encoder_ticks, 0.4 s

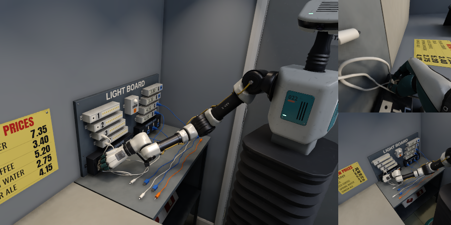R joints 5 37 66 7 -17 -26, 483 -620 45, 29 -71 -64, 94 33 6, 1, tips 17 35 124, 16 58 126, 7 44 71, -10 41 63, -21 39 57. Torso joints 457. Base. Camera 900 193 701, -66 -65 -38, -71 70 6
2104,2473,2803,2131,1849,1756,1,17,35,124,16,58,126,7,44,71,-10,41,63,-21,39,57,457,0,0,2048

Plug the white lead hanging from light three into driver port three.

2114,2474,2788,2142,1852,1741,0,16,48,121,19,43,121,7,44,69,-10,41,62,-21,40,56,457,0,-1,2048
